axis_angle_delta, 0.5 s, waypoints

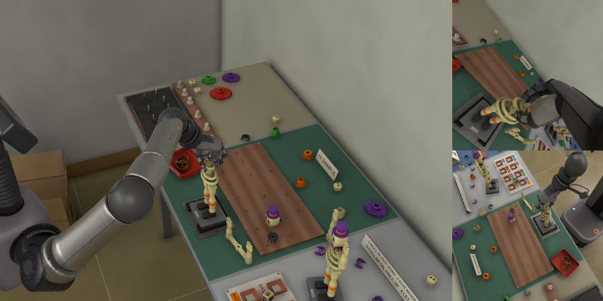R 553 -62 197, 0 -1 -100, 98 -21 0, 20, tips 13 23 104, 20 56 105, 5 56 105, -9 36 47. Base. Camera -61 -1037 1245, 43 62 -66, 83 -56 1

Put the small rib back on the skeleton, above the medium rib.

position: 0.0 0.0 -1.9; gripper: 0.6; thumb: 0.1 1.3 -0.4; index: -0.1 -0.5 -0.2; middle: -0.1 -0.7 -0.2; ring: 0.0 0.0 0.1
base: 0.0 0.1 0.0
